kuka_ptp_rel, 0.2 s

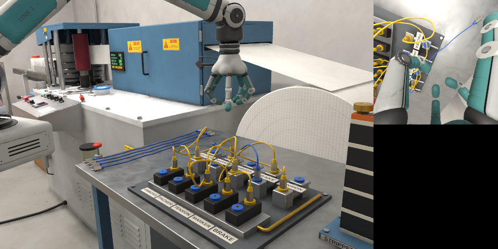R joints 35 40 73 0 68 15, 585 -375 997, -1 0 -100, 64 -77 0, 41, tips 0 -29 133, 113 -36 129, 17 23 133, -17 23 133, -110 -36 132. Torso joints 654. Base. Camera -288 -756 1189, 82 50 -26, 51 -86 -3

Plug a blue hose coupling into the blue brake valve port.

PTP_REL {A1 -3.15, A2 2.83, A3 -4.35, A4 0.94, A5 2.38, A6 19.20}
GRIP(41.3)
